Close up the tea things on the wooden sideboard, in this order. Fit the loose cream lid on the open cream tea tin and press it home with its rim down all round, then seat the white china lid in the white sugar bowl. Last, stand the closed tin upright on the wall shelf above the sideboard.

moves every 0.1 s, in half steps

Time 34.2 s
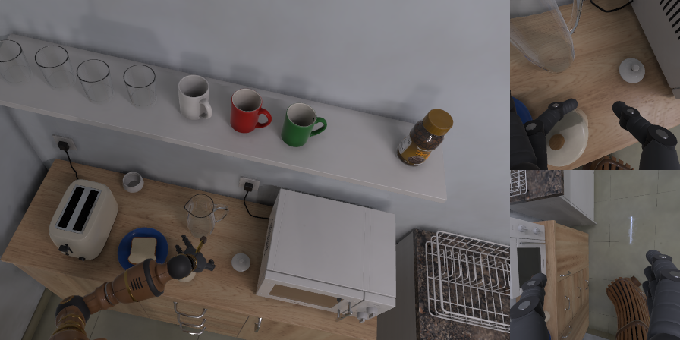C559 R581767186533591524490528405126t500425645i523574647m500574647r477574647e541736091 L494857364531585543582499443046t500533645i523397629m500469647r477397629e399827304

L589542517505514496500
L584552517505512496500
L580558516505510496500
L577560513504510498500
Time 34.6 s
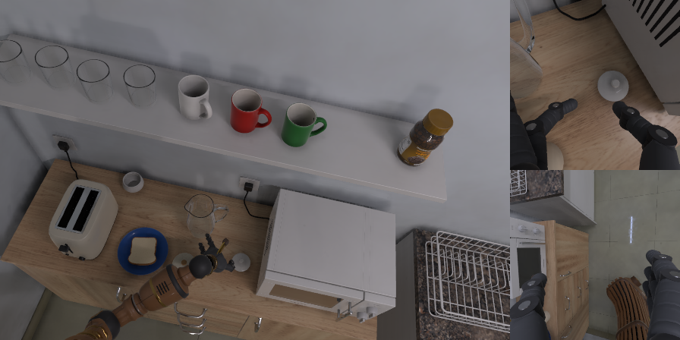C559 R581767186533591524490528405126t500425645i523574647m500574647r477574647e542736092 L513868368537583542576499435046t500533645i523397629m500469647r477397629e421834296

L571556512504508498500
L562548510504506498500
L544536507504504498500
L525522503502504497500
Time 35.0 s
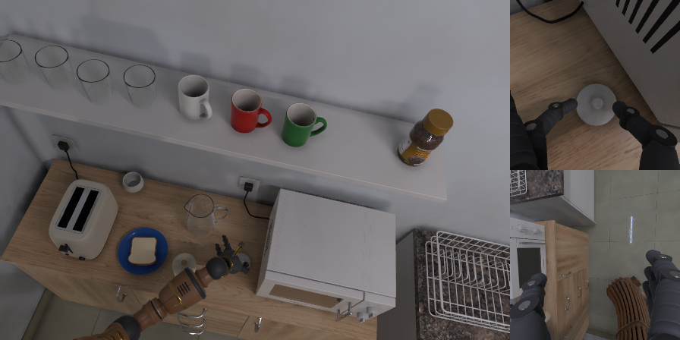C559 R582767186533591524490528405126t500425645i523574647m500574647r477574647e542736092 L526878370540582542573500431046t500533645i523397629m500469647r477397629e435835294

L509512501501502498500
L502502501
hold
hold
